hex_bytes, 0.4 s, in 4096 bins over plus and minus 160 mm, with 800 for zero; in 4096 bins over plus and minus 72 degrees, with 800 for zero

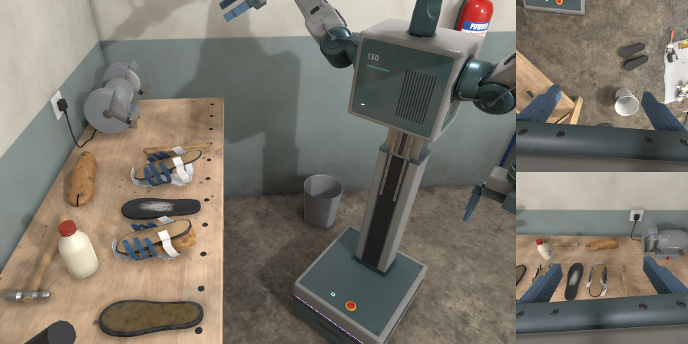R -94 283 1157, -86 50 -14, -18 -3 98, 110. L 486 543 526, 0 100 0, 75 0 -66, 110. Camera 856, 0 61 80, 100 0 0

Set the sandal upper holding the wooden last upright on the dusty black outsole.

885594A0E93F78E8C1000800800800800800800000
